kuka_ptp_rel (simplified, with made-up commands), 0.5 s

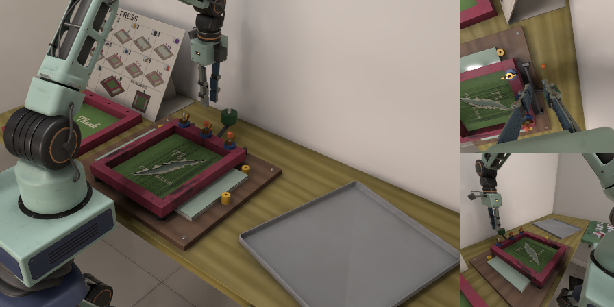R joints -11 37 -8 82 5 60 -87, 595 54 948, 1 0 -100, 100 -2 1, 28. Torso joints 324. Base. Camera -386 -770 1621, 66 50 -56, 62 -79 3

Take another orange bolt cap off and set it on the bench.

PTP_REL {A1 3.40, A2 -9.63, A3 -0.46, A4 15.89, A5 -0.75, A6 -6.28, A7 -4.55}
